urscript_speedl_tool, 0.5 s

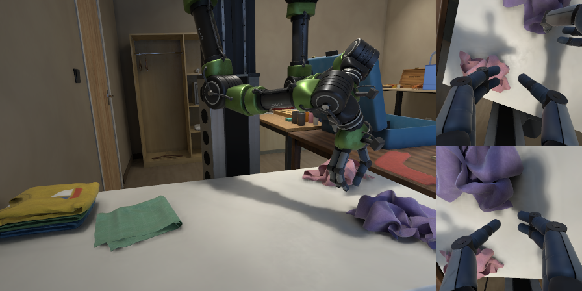R 317 267 653, -1 100 0, -93 -1 -37, 28, tips 0 -23 145, 12 22 147, -12 22 147. L 361 177 790, 1 100 -8, -83 -3 -55, 30, tips 0 24 145, 12 -23 147, -12 -23 147. Base. Camera 1149, -1 24 97, 100 4 0

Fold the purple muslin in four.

speedl(in_tool([0.000, -0.030, 0.047, 0.00, 0.00, 0.09]), a=5) # right
rq_move(199) # right
set_thumb([0.000, 0.000, 0.000]) # right
set_index([0.000, 0.000, 0.000]) # right
set_middle([0.000, 0.000, 0.000]) # right
speedl(in_tool([0.076, -0.072, -0.002, -0.05, 0.14, 0.15]), a=5) # left
rq_move(194) # left
set_thumb([0.000, 0.000, 0.000]) # left
set_index([0.000, 0.000, 0.000]) # left
set_middle([0.000, 0.000, 0.000]) # left
set_base([0.000, 0.000, 0.000])
